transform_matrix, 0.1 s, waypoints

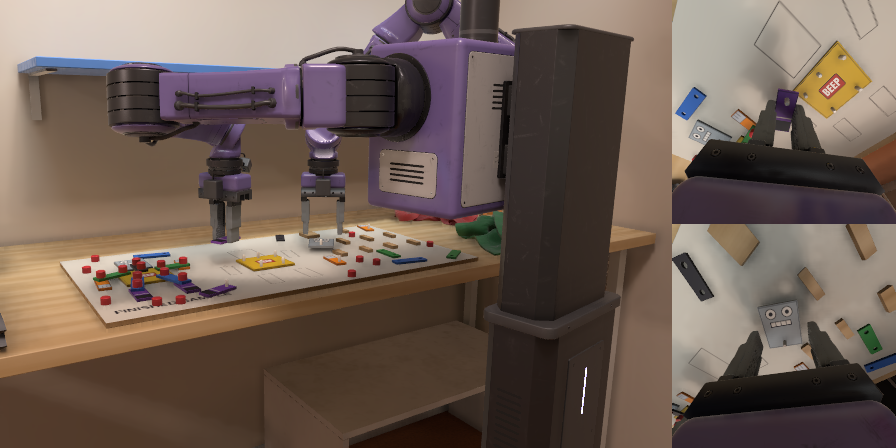R 449 -31 54, 0 0 -100, -67 -74 0, 64. L 478 202 66, 1 0 -100, -95 -32 -1, 25. Base. Camera -518 834 321, 72 -67 -19, -68 -73 1
right matrix: 0.739 -0.674 0.000 0.449 -0.674 -0.739 0.002 -0.031 -0.001 -0.002 -1.000 0.054; gripper: 0.064
left matrix: 0.317 -0.948 0.011 0.478 -0.948 -0.317 -0.002 0.202 0.006 -0.009 -1.000 0.066; gripper: 0.025
base: 0.000 0.000 0.000

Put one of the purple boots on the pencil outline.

right matrix: 0.737 -0.676 -0.003 0.450 -0.676 -0.737 0.001 -0.031 -0.003 0.001 -1.000 0.055
left matrix: 0.766 -0.643 0.003 0.402 -0.643 -0.766 -0.002 0.197 0.004 -0.001 -1.000 0.066; gripper: 0.000
base: 0.001 0.000 0.000
